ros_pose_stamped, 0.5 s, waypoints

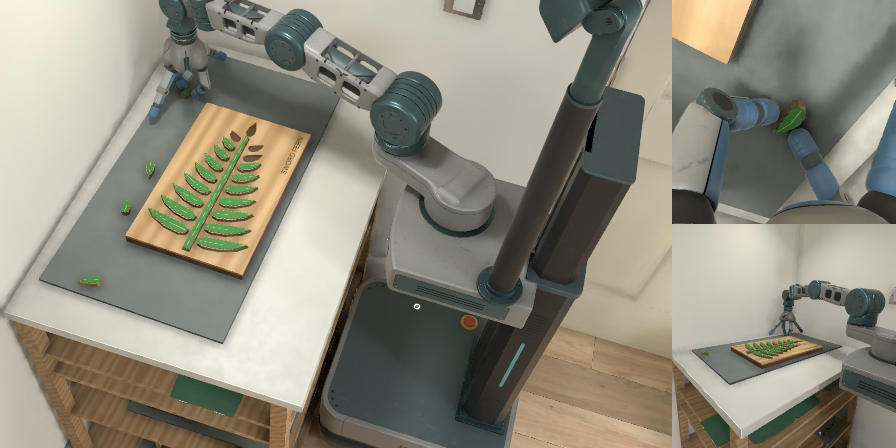R 742 -197 28, -1 0 -100, 95 -31 0, 19, tips 0 -19 157, 122 0 139, 0 19 156, -123 0 139. Base. Camera 91 1109 1491, 11 -58 -81, -95 -29 8
pose: {position: {x: 0.7417, y: -0.1970, z: 0.0279}, orientation: {x: -0.810, y: -0.587, z: 0.002, w: 0.001}}
gripper: {position: 0.0190}
thumb: {thumb_x: 0.0000, thumb_y: -0.0189, thumb_z: 0.1566}
index: {index_x: 0.1224, index_y: 0.0000, index_z: 0.1394}
middle: {middle_x: 0.0000, middle_y: 0.0191, middle_z: 0.1562}
ring: {ring_x: -0.1228, ring_y: 0.0000, ring_z: 0.1393}
base: {forward: 0.0000, left: 0.0000, turn_left: 0.000}

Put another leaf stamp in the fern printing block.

pose: {position: {x: 0.7422, y: -0.1973, z: 0.0282}, orientation: {x: -0.810, y: -0.586, z: 0.002, w: 0.001}}
gripper: {position: 0.0109}
thumb: {thumb_x: 0.0000, thumb_y: -0.0142, thumb_z: 0.1573}
index: {index_x: 0.1239, index_y: 0.0000, index_z: 0.1376}
middle: {middle_x: 0.0000, middle_y: 0.0148, middle_z: 0.1573}
ring: {ring_x: -0.1238, ring_y: 0.0000, ring_z: 0.1379}
